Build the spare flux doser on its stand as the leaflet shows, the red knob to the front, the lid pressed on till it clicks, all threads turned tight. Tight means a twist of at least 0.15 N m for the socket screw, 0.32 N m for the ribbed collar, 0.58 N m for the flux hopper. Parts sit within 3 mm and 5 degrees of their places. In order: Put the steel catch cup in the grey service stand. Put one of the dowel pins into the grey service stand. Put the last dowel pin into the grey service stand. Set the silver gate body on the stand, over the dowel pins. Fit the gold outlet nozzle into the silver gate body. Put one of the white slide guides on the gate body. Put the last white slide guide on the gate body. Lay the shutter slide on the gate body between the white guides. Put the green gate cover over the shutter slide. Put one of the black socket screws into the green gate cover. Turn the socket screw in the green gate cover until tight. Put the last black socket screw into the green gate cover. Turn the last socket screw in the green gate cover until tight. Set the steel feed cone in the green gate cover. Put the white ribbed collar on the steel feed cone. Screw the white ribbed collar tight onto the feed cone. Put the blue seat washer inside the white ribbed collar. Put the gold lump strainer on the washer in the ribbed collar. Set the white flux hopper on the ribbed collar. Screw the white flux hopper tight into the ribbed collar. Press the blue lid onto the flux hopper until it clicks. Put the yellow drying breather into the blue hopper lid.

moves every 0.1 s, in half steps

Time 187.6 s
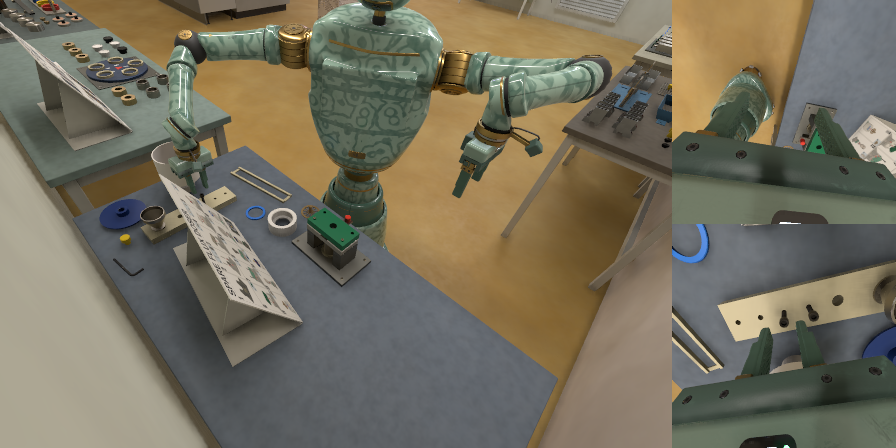C547 R405679449500600500431500428030e398596516 L586621398500600501429500430081e647568436

hold
hold
hold
R502498499
hold
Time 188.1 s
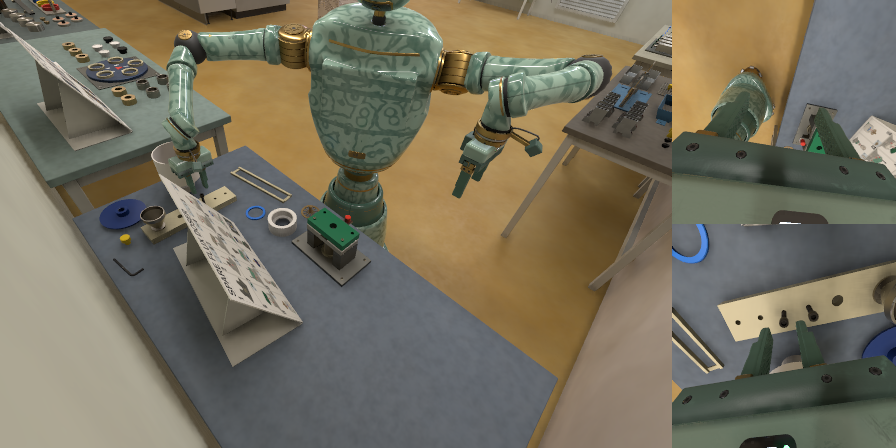C547 R405679449500600500431500428030e398596516 L586621398501600501429501429081e647568436

hold
R500498500
hold
R500502500
R500520500
R500536500
